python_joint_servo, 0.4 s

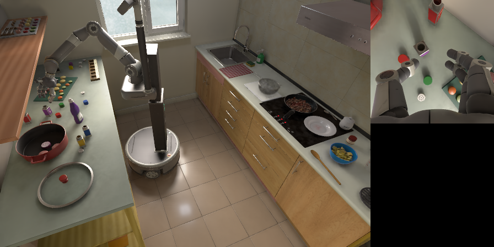R joints 19 37 43 95 -30 36 58, 718 204 129, 36 31 -88, 76 -65 8, 65, tips 0 -45 176, 30 43 178, 0 43 178, -30 121 161. Torso joints 801. Base. Camera -294 1589 1122, -3 -73 -68, -100 4 0
arm.servo_j([0.334, 0.646, 0.744, 1.666, -0.530, 0.630, 1.004])
arm.gripper.move(0.065)
arm.move_thumb(0.000, -0.045, 0.176)
arm.move_index(0.030, 0.043, 0.178)
arm.move_middle(0.000, 0.043, 0.178)
arm.move_ring(-0.030, 0.121, 0.161)
torso.move(0.801)
base.move(0.000, 0.000, 0.000)

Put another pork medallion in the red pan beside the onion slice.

arm.servo_j([0.449, 0.703, 0.720, 1.569, -0.492, 0.731, 0.880])
arm.move_thumb(0.000, -0.044, 0.176)
arm.move_ring(-0.030, 0.125, 0.157)
